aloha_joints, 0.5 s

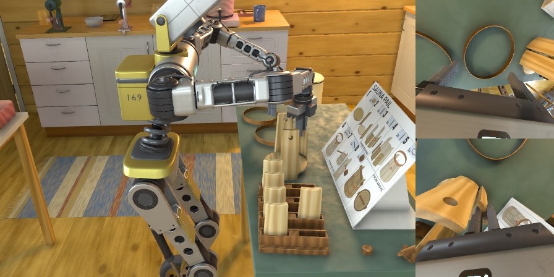R joints 93 -5 -106 67 -82 73 -66, 468 90 912, 4 5 -100, 69 72 7, 12. L joints 93 77 -113 105 -72 61 20, 385 315 884, 1 -39 -92, 2 -92 39, 110. Torso joints 422. Base. Camera 230 -1203 1581, -7 88 -47, 100 5 -4
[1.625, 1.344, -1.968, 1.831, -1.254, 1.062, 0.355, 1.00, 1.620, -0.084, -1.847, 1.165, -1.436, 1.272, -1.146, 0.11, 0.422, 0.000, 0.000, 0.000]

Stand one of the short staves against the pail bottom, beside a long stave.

[1.625, 1.344, -1.968, 1.831, -1.254, 1.062, 0.354, 1.00, 1.629, -0.052, -1.851, 1.227, -1.443, 1.265, -1.116, 0.00, 0.422, 0.000, 0.000, 0.000]
